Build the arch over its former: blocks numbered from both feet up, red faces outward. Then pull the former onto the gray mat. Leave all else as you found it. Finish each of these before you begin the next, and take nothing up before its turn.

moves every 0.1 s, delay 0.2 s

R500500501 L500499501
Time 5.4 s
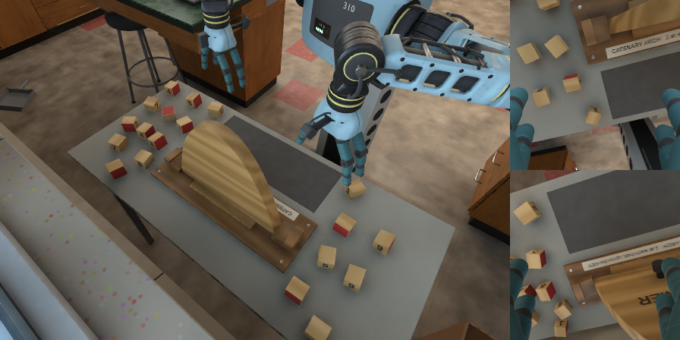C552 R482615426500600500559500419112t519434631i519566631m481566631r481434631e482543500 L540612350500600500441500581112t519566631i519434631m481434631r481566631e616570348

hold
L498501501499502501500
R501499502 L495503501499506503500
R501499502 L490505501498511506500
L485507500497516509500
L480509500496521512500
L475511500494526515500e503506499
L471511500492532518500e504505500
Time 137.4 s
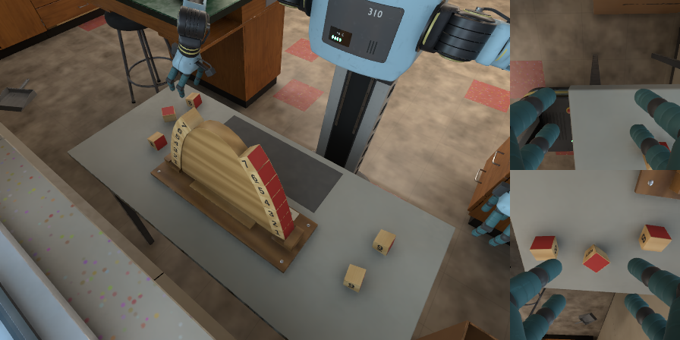C552 R448645455470594516450499414056t518464631i519536631m481536631r481464631e471585522 L641656332500600500436500423067t518542631i519458631m481458631r481541631e688596392

R501550555502500502500
R500545550502500502500
R501535540
R501525529
R501514516
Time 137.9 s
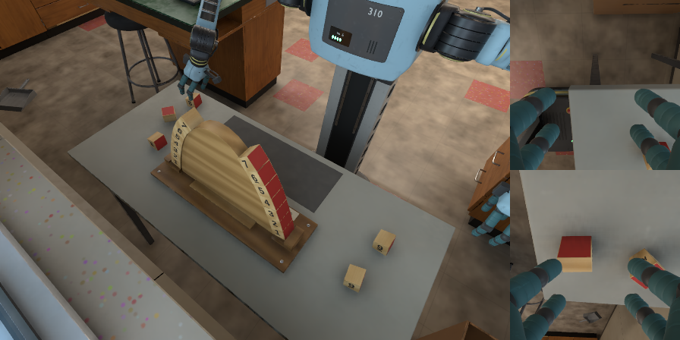C552 R448666477468593518450500413056t518464631i519536631m481536631r481464631e482592538 L641656332500600500436500423067t518542631i519458631m481458631r481541631e688596392

R500506508
hold
R500500501
hold
hold
hold
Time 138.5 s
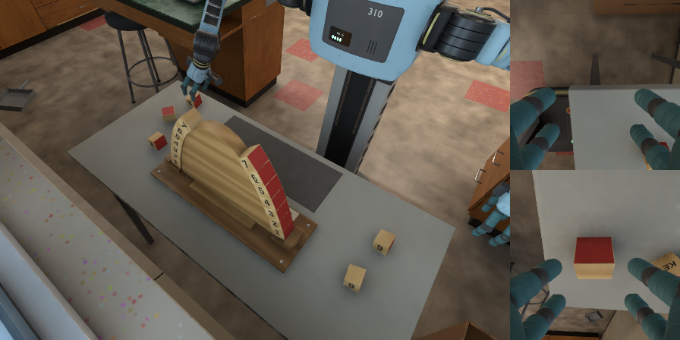C552 R448669481468593519450500413056t518464631i519536631m481536631r481464631e484593540 L641656332500600500436500423067t518542631i519458631m481458631r481541631e688596392

hold
R501500500
hold
R501500500
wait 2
R498507502
R494515505500500501500
R490524507e492496492
R488529508e491495491
R491528507
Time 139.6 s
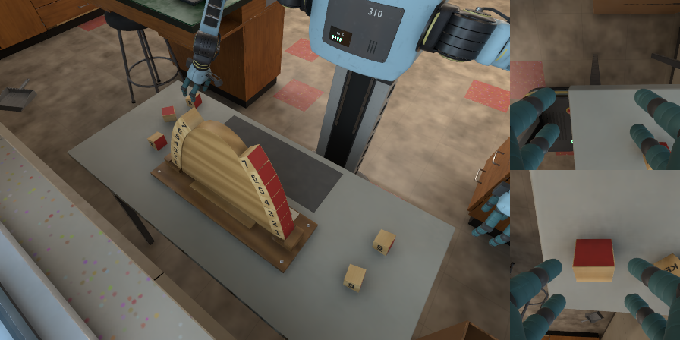C552 R447673481467593519450500413056t518464631i519536631m481536631r481464631e483592539 L641656332500600500436500423067t518542631i519458631m481458631r481541631e688596392

R495523505t500506500i500494500m500494500r500506500
R499515502t500512500i500488500m500488500r500512500
R500508501t500512500i500488500m500488500r500512500
Rt500512500i500488500m500488500r500512500
Rt500501499i500497499m500497499r500503499
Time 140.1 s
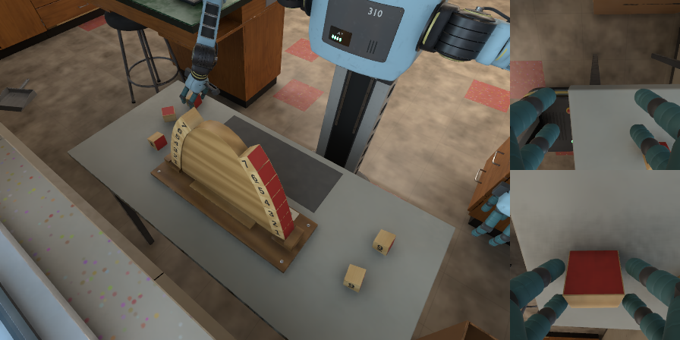C552 R444682483467592519450500413043t518471631i519530631m481530631r481470631e480591535 L640656332500600500436500423067t518542631i519458631m481458631r481541631e688596392

Rt500504499i500492498m500492498r500507498
Rt500507497i500486496m500486496r500512496
Rt500509498r500514497
hold
R501495501r500513497
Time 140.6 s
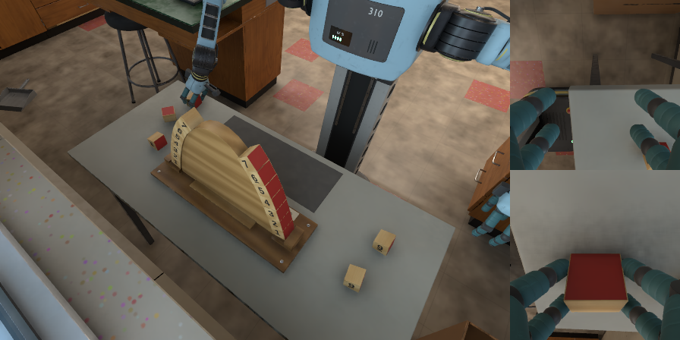C552 R444683483467592519450500413040t518472631i519529631m481528631r481472631e480591535 L641656332500600500436500423067t518542631i519458631m481458631r481541631e688596392

R501486501
R501471500
R501457499500501500500
R502446493497508502500
R505442483494519504500
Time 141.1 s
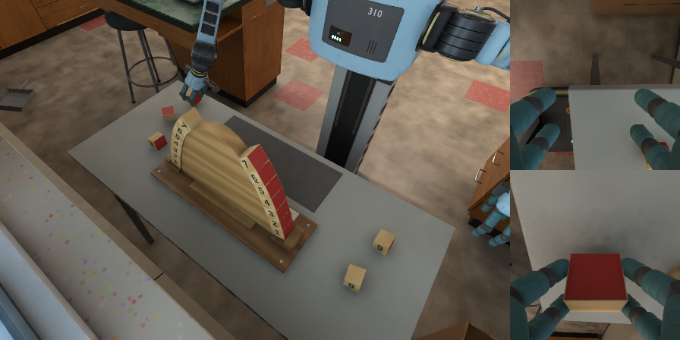C552 R444675483467592519450500413040t518472631i519529631m481528631r481472631e483591539 L640656332500600500436500423067t518542631i519458631m481458631r481541631e688596392

R508443473490530506500
R509446465488537507500
R510449462487541508500
R510450460486542508500
R511450460486543509500
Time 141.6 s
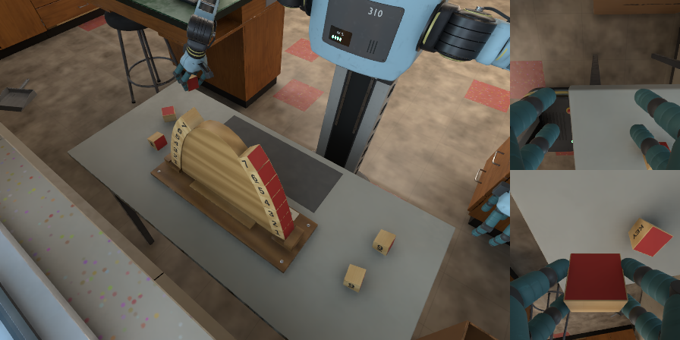C552 R447652472467592519421484441040t518472631i519529631m481528631r481472631e480590536 L641656332500600500436500423067t518542631i519458631m481458631r481541631e688596392

R511450460486543509500
R511450461486543509500
R511451461486542509500e481481458
R511451461486542509500e484476459
R511452461486542509500e487474456
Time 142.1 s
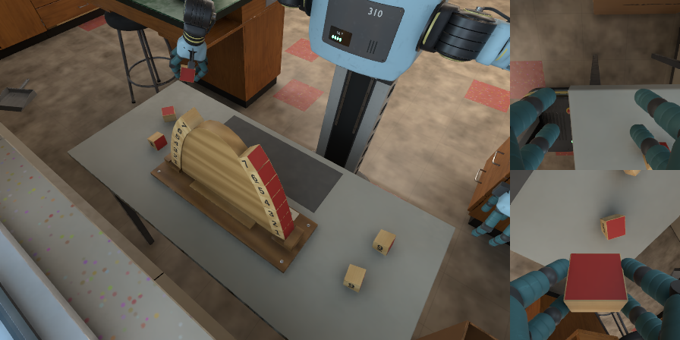C552 R451631455468592521406467502040t518472631i519529631m481528631r481472631e471585520 L640656332500600500436500423067t518542631i519458631m481458631r481541631e688596392

R511453460486543509500e490475454
R512457458486542509500e493475453
R513462456486542509500e498469453
R513467454486542510500e504462453
R514472452486542510500e511456451
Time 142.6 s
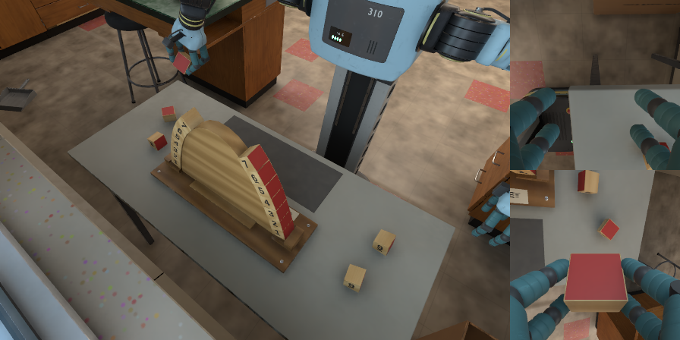C552 R456613438469593522430462561040t518472631i519529631m481528631r481472631e466574501 L641656332500600500436500423067t518542631i519458631m481458631r481541631e688596392

R514476449486543510500e518454450
R515481447486543510500e522460447
R515486444486543511500e523472444
R515490442486542511500e524483442
R515494441486542511500
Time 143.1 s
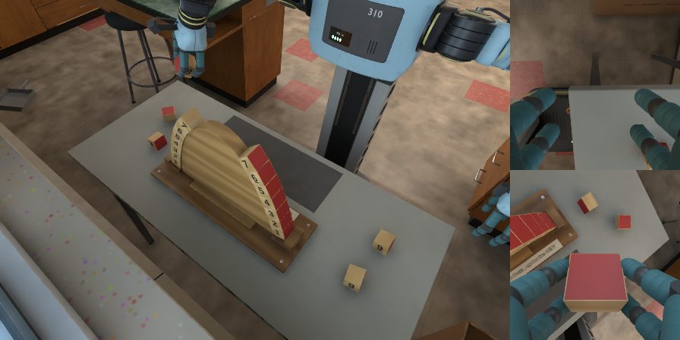C552 R461603416470592524486471595040t518472631i519529631m481528631r481472631e473557479 L641656332500600500436500423067t518542631i519458631m481458631r481541631e688596392

R516496440486541511500
R517498440486541511500
R516505445487537510500
R515516455489531508500
R511525469492521506500
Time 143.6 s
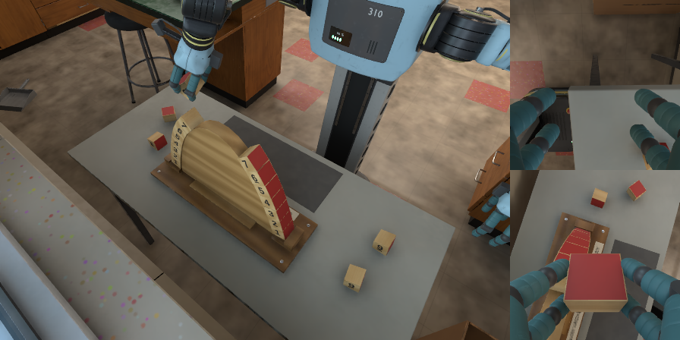C552 R468601390470592525547491588040t518472631i519529631m481528631r481472631e486556453 L641656332500600500436500423067t518542631i519458631m481458631r481541631e688596392

R507527483495511503500
R504522493
R501513499
hold
hold
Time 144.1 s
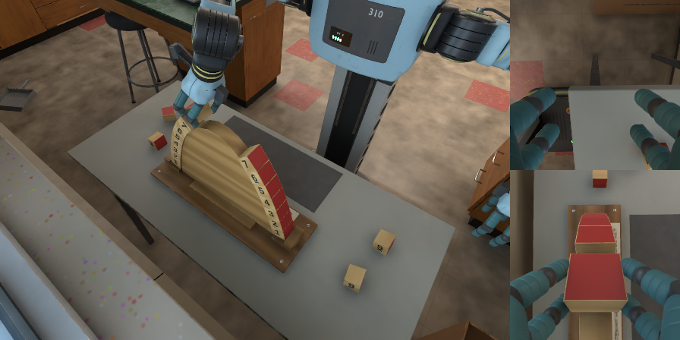C552 R471610381470592524563500578040t518472631i519529631m481528631r481472631e491561445 L641656332500600500436500423067t518542631i519458631m481458631r481541631e688596392

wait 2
R500500502
R500501502
R498505504
R495510506
R493512507
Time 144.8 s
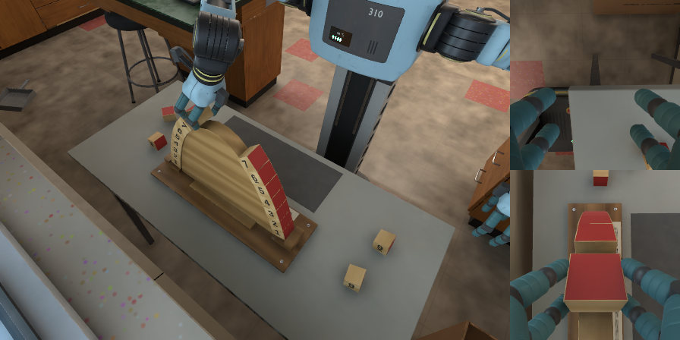C552 R471611381470592524562500578040t518472631i519529631m481528631r481472631e490561445 L641656332500600500436500423067t518542631i519458631m481458631r481541631e688596392

R493511507
R495507505
R497504504t500506499i500490498m500490498r500510498
Rt500502499i500497499m500497499r500503499
Rt500499500i500501500m500501500r500499500
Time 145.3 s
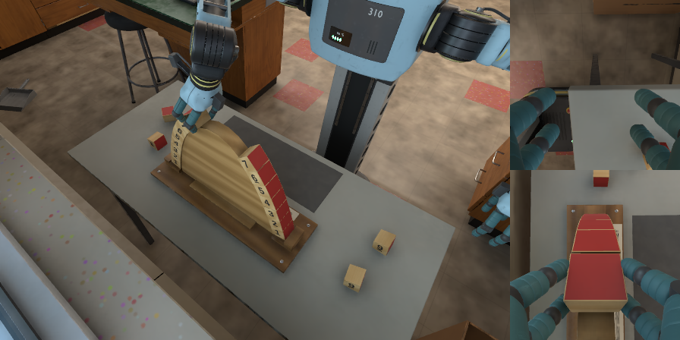C552 R469615383470592524562500578040t518472631i519529631m481528631r481472631e488563447 L641656332500600500436500423067t518542631i519458631m481458631r481541631e688596392

Rt500497500i500503500m500503500r500497500
Rt500495500i500505500m500505500r500495500
Rt500486500i500514500m500514500r500486500
Rt500488500i500511500m500512500r500488500
Rt500492500m500508500r500492500
hold
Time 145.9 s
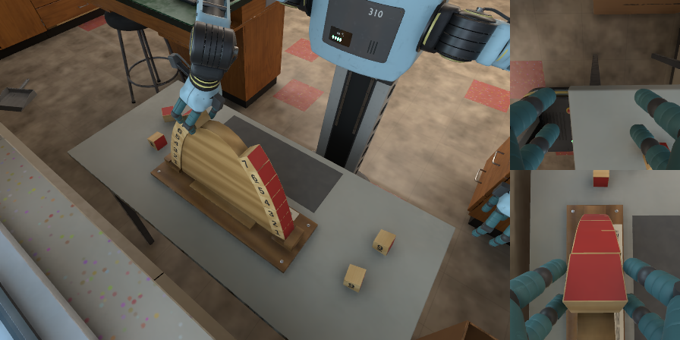C552 R469615383470592524562500578059t518463631i519537631m481537631r481463631e487563447 L641656332500600500436500423067t518542631i519458631m481458631r481541631e688596392

Ri500501500
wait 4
R500499503
hold
hold
hold
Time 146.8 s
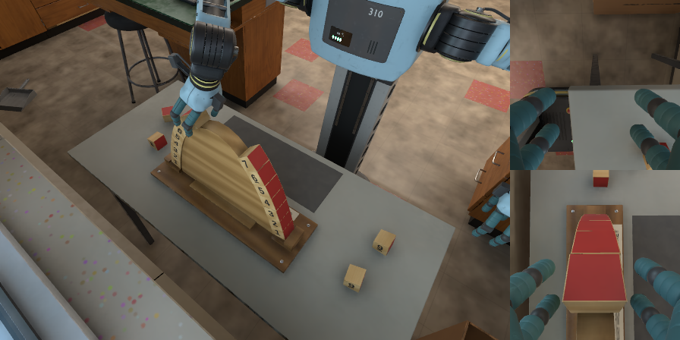C552 R469615384470592524562500578068t518458631i519542631m481541631r481459631e487563447 L641656332500600500436500423067t518542631i519458631m481458631r481541631e688596392

R503490499
R506479497
R510464493
R512455493
R510457494
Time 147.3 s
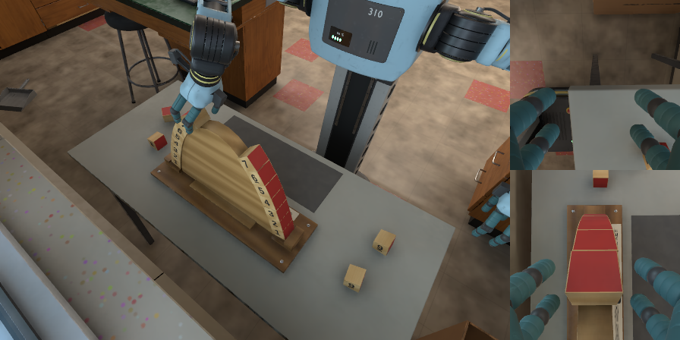C552 R470610382470592524562500578068t518458631i519542631m481542631r481458631e489561446 L641656332500600500436500423067t518542631i519458631m481458631r481541631e688596392

R506466498
R502479500
hold
hold
hold
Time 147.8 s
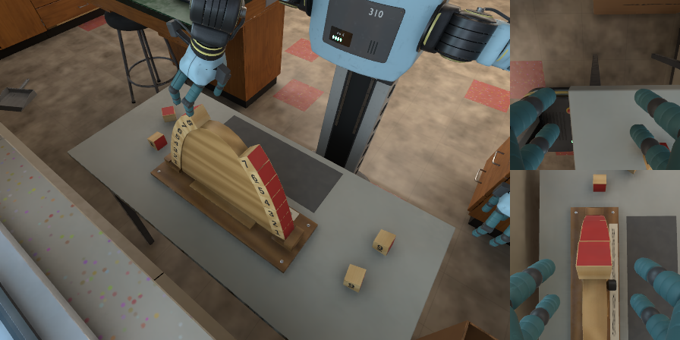C552 R473597380471592524562500578068t518458631i519542631m481542631r481458631e495558443 L641656332500600500436500423067t518542631i519458631m481458631r481541631e688596392

hold
B502498500
B508491500
B516482500
B524473500
B531465500
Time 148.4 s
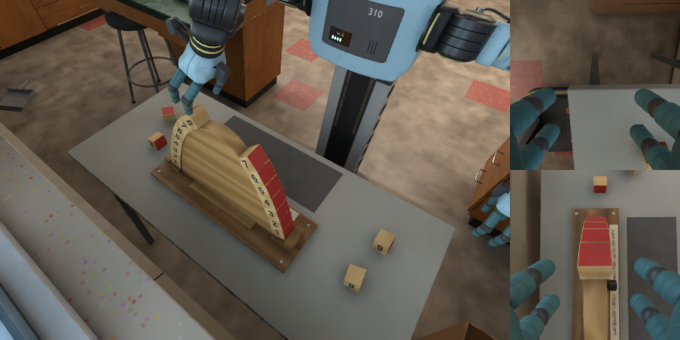C552 R471596380470592524562500578068t518458631i519542631m481542631r481458631e490558443 L639656332500600500436500423067t518542631i519458631m481458631r481541631e683596391

B537458500
B541453500
B543451500
B543452500
B541454500
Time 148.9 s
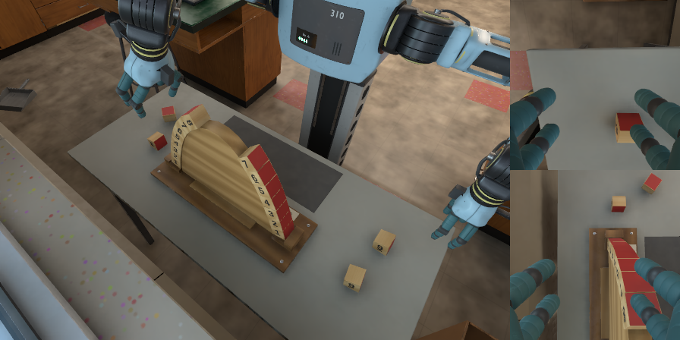C552 R441597379470592524562500578068t518458631i519542631m481542631r481458631e461558441 L609656331500600500436500423067t518542631i519458631m481458631r481541631e654596390

B538457500
B533462500
B526470500
B518479500
B510489500
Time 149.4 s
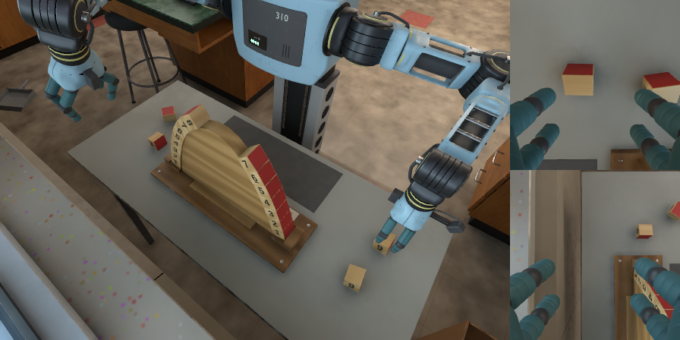C552 R411597377471592524562500578068t518458631i519542631m481542631r481458631e432557440 L579656329500600500436500423067t518542631i519458631m481458631r481541631e625596389

hold
hold
hold
hold
hold
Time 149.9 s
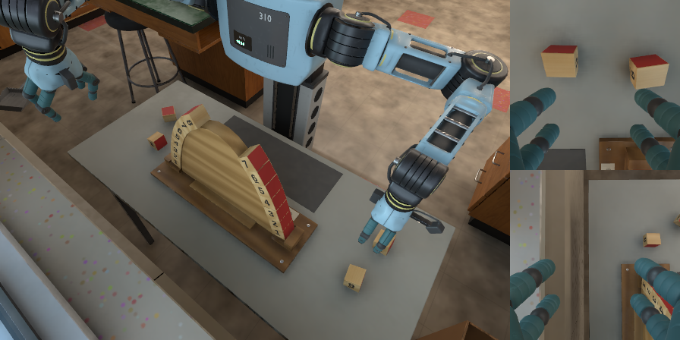C552 R407596377470592524562500578068t518458631i519542631m481542631r481458631e429557439 L574656329500600500436500423067t518542631i519458631m481458631r481541631e622596389

hold
hold
hold
R502504506502494498500t500506500i500495500m500495500r500505500 L504502501501500502500t500495500i500505500m500505500r500495500
R502511510504487496500 L507504501503500504500
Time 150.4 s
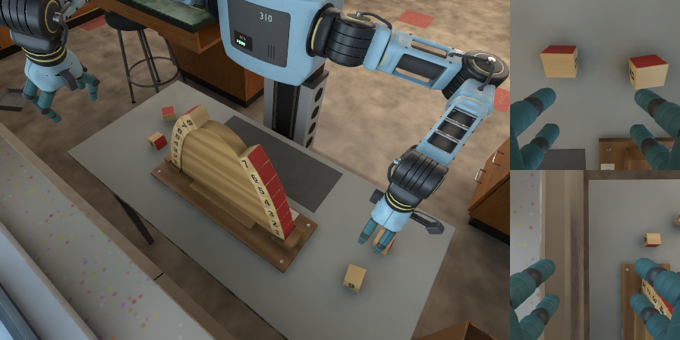C552 R406597377470592524562500578068t518458631i519542631m481542631r481458631e429557439 L574656329500600500436500423067t518542631i519458631m481458631r481541631e622596389

R503519516506478493500i500495500m500495500r500505500 L513508501506500507500t500495500i500505500r500495500
R505525520508471491500t500503500i500495500m500496500r500505500 L518512502508500510500i500504500m500504500r500496500
R507530524510464490500t500506500i500490499m500490499r500510499 L524516502510500513500t500494500i500509499m500509499r500491499
R508534526511460489500t500500501i500499500m500499500r500501500 L528519501512501515500t500499500i500501500m500501500r500499500
R508536528512457488500t500499500 L530521501513501516500r500501500
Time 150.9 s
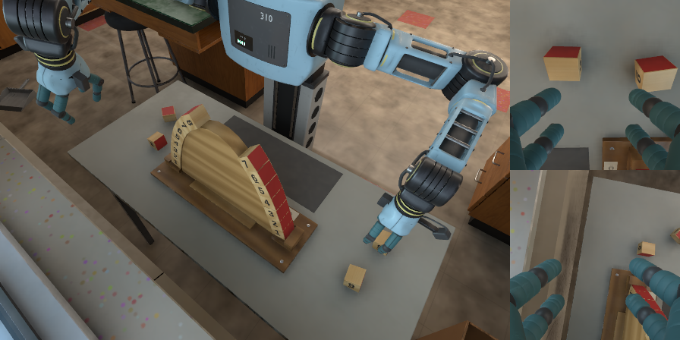C552 R407603382471593523539489591056t518464631i519536631m481536631r481464631e421558447 L578660329491599508436500423056t518536631i519464631m481464631r481536631e622597391

R508537528512457487500 L530520501513501516500e496504492
R508537528512456487500 L526518501511500514500e495504490
R508537528512456487500 L522514501509500511500t500501500
R508537529512456488500m500501500r500499500 L516511501507500508500
R508536529512456488500 L512507502505500506500
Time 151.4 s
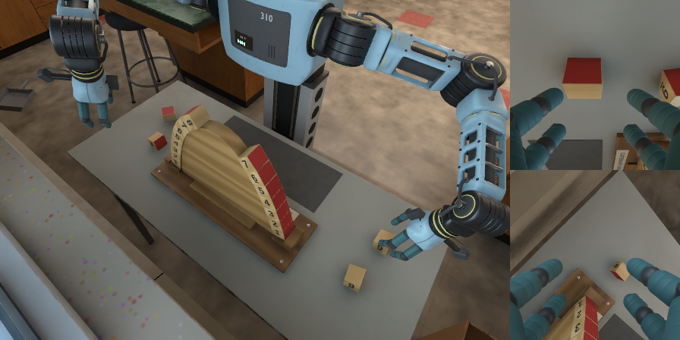C552 R411619392473594521476472593055t518464631i519535631m481535631r481465631e410563457 L589668329470592526435500424055t518535631i519465631m481464631r481535631e621598388

R508536528511457488500 L507504502
R508537528511457488500e488513518
R507537528511456488500
R508537529510456489500
R508536528510456489500
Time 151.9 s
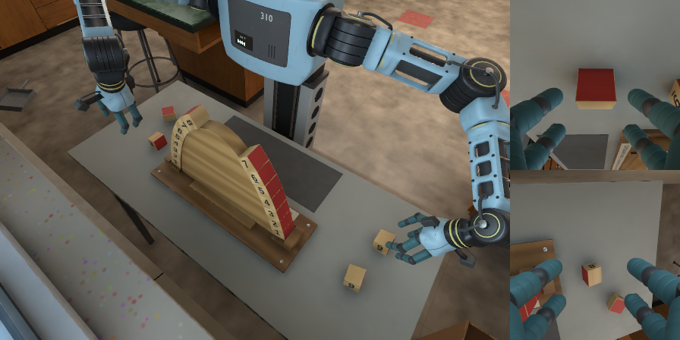C552 R414635404475595520422468553055t518464631i519536631m481536631r481464631e404569465 L593671330463588531435500424055t518536631i519465631m481464631r481535631e620598385

R508537528510456489500
R508537528510455489500
R508537528510455489500
R508536528510455489500e494514514
R508536528509456490500e495511514
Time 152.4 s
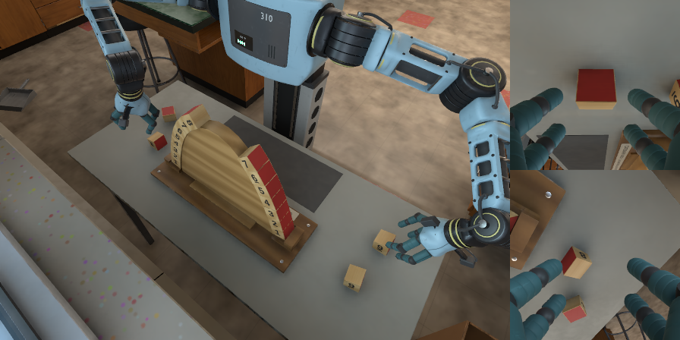C552 R418650415477596519403479489055t518464631i519536631m481536631r481464631e400576472 L593671330463588531435500424055t518536631i519465631m481464631r481535631e620598385

R508534526508459491500
R507530523507464492500
R505523518506471493500
R504518514504478495500
R502511509502486497500
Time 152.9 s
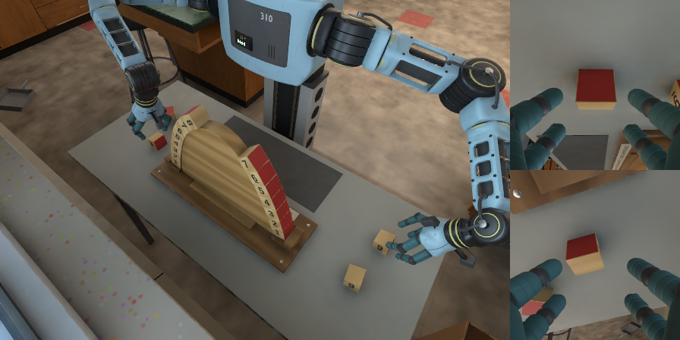C552 R421665425479596518425496434055t518464631i519536631m481536631r481464631e399581477 L593671330464588531435500424055t518536631i519465631m481464631r481535631e620598385

R501505505
hold
hold
hold
R498505502
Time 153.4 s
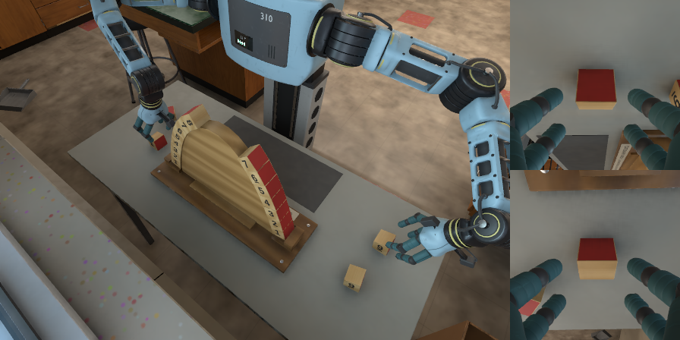C552 R422668428480596517436500423055t518464631i519536631m481536631r481464631e399582478 L593671330464588531435500424055t518536631i519465631m481464631r481535631e620598385

R496511503
R494520505
R493526506500501500500
R492528506
R493527505
R496522503e500515500
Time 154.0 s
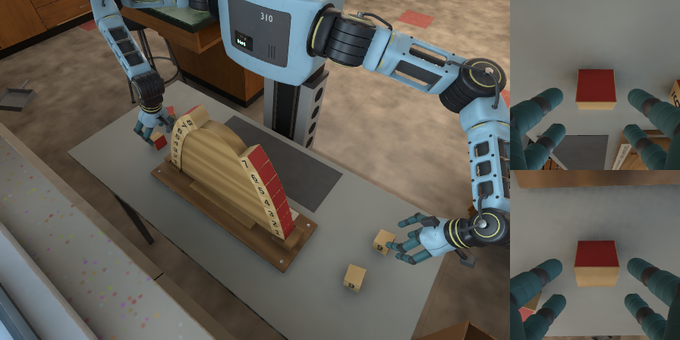C552 R420675429480596517436500423055t518464631i519536631m481536631r481464631e398585478 L593671330464588531435500424055t518536631i519465631m481464631r481535631e620598385

R498517502t500506500i500494500m500494500r500506500e500514501
R499511502t500512500i500488500m500488500r500512500e500510501
Rt500512500i500488500m500488500r500512500e500505501
R500503501t500512500i500488500m500488500r500512500
Rt500501499i500497499m500497499r500503499
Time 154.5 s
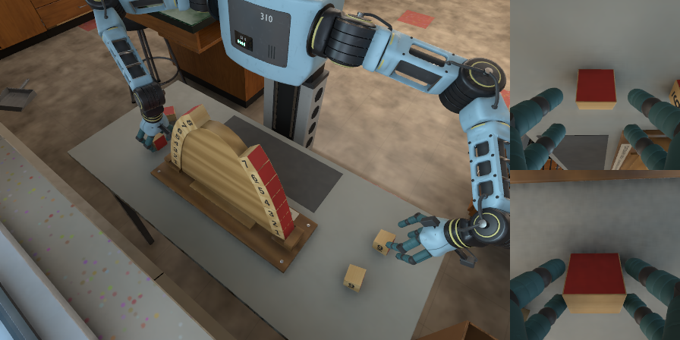C552 R418683430480596517436500424042t518471631i519530631m481530631r481471631e398590478 L593671330464588531435500424055t518536631i519465631m481464631r481535631e620598385

Rt500504499i500491498m500491498r500507498
Rt500508497i500486496m500486496r500512496
R500501501i500485496m500485496r500514496
Rm500486497
R500495502
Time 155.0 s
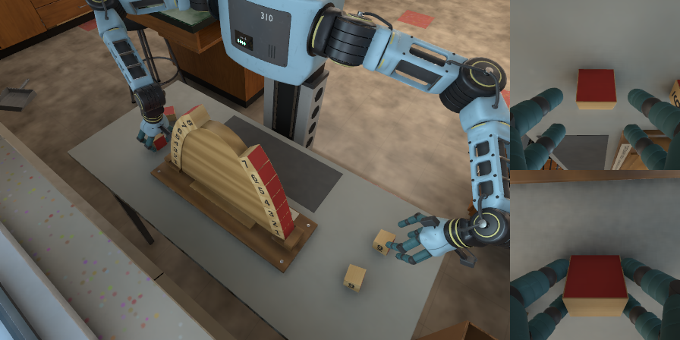C552 R418683430480596517436500424040t518472631i519528631m481528631r481472631e398590478 L593671330464588531435500424055t518536631i519465631m481464631r481535631e620598385

R500485502
R501469501
R502454500500500499500 L500499501
R506442495499500498500
R513435489497500496500
R522431482495500493500
